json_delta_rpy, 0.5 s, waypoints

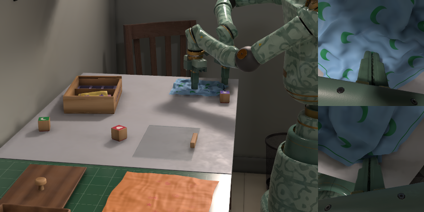R 375 -124 13, 1 0 -100, 45 -89 0, 1. L 504 -57 13, 1 -2 -100, -46 89 -2, 2. Base. Camera 603 2002 650, 2 -94 -33, -100 -2 0

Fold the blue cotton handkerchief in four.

{"right": {"position": {"x": -14.5, "y": -13.1, "z": -4.4}, "rotation": {"roll": -0.4, "pitch": 0.1, "yaw": -18.1}, "grip": 0.05}, "left": {"position": {"x": 7.7, "y": 4.1, "z": -2.5}, "rotation": {"roll": 0.1, "pitch": 0.0, "yaw": 0.1}, "grip": 0.05}, "base": {"forward": 0.1, "left": 0.1, "turn_left": 0.0}}
